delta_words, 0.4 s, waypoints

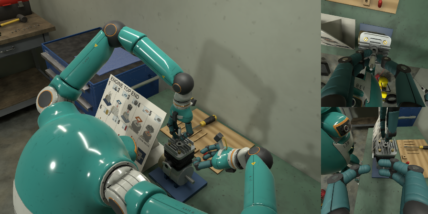R 134 729 696, -59 56 58, 71 1 70, 16, tips 0 -17 129, 12 16 130, -12 16 131. L 77 749 824, 1 100 3, 74 2 -68, 8, tips 0 12 145, 12 -13 147, -12 -12 146. Base. Camera 1017, 0 60 80, 100 0 0

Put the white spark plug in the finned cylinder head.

R right 0 open 1t500499500i500500500m500500500 L right 1 down 2 away 1 ccw 47 tipright 1 close 8t500492497i500507498m500505498 B500500500
